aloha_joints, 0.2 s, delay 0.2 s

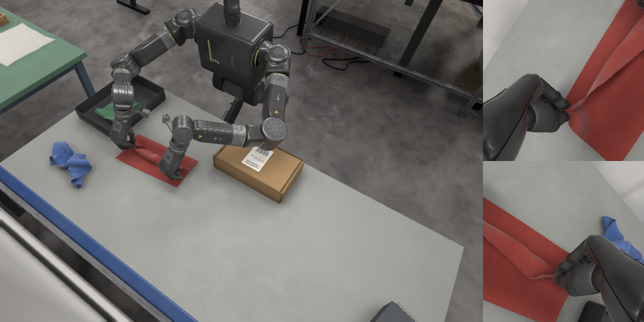R joints 75 24 -58 85 52 -95 44, 571 -106 890, -26 -2 -97, 96 8 -26, 0, tips 15 40 124, 21 51 126, 4 49 125, -13 47 122, -27 49 109. L joints 80 29 -66 85 63 -86 32, 569 117 888, -25 8 -97, -92 31 26, 0, tips 14 -46 123, 23 -51 126, 3 -44 124, -13 -47 122, -28 -49 110. Torso joints 231. Base. Camera 1019 671 1883, -51 -31 -80, -55 83 3
[1.399, 0.505, -1.159, 1.488, 1.098, -1.496, 0.559, 0.00, 0.014, -0.046, 0.123, 0.023, -0.051, 0.126, 0.003, -0.044, 0.124, -0.013, -0.047, 0.122, -0.028, -0.049, 0.110, 1.311, 0.415, -1.013, 1.488, 0.907, -1.656, 0.765, 0.00, 0.015, 0.040, 0.124, 0.021, 0.051, 0.126, 0.004, 0.049, 0.125, -0.013, 0.047, 0.122, -0.027, 0.049, 0.109, 0.231, 0.000, 0.000, 0.000]

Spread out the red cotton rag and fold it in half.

[1.395, 0.501, -1.160, 1.476, 1.104, -1.494, 0.543, 0.00, 0.019, -0.075, 0.108, 0.019, -0.031, 0.117, 0.005, -0.037, 0.120, -0.013, -0.047, 0.122, -0.028, -0.049, 0.110, 1.309, 0.379, -1.007, 1.473, 0.832, -1.752, 1.018, 0.00, 0.019, 0.073, 0.107, 0.019, 0.031, 0.116, 0.005, 0.040, 0.120, -0.013, 0.046, 0.122, -0.027, 0.049, 0.109, 0.231, 0.000, 0.000, 0.000]
